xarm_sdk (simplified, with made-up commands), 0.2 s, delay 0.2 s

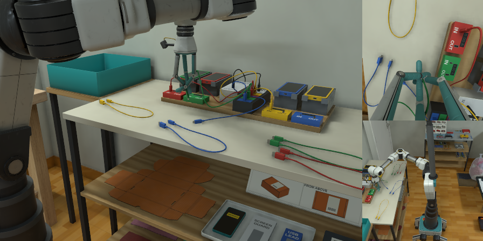R 638 -100 76, 0 0 -100, 94 -33 0, 42, tips 0 20 190, -34 -5 183, 19 -22 187. Base. Camera -305 -700 403, 78 51 -36, 55 -84 0
arm.set_servo_cartesian([638.4, -99.6, 75.9, 180.0, -0.1, 70.6])
arm.set_gripper_position(206)
arm.move_thumb(0.0, 19.8, 190.1)
arm.move_index(-33.7, -5.0, 183.3)
arm.move_middle(19.2, -21.7, 186.6)
base.move(0.0, 0.0, 0.0)

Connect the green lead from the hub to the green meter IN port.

arm.set_servo_cartesian([630.8, -101.4, 67.4, 179.9, -0.2, 50.9])
arm.set_gripper_position(114)
arm.move_thumb(0.0, 14.8, 193.1)
arm.move_index(-16.7, -10.0, 191.3)
arm.move_middle(18.2, -10.7, 190.6)
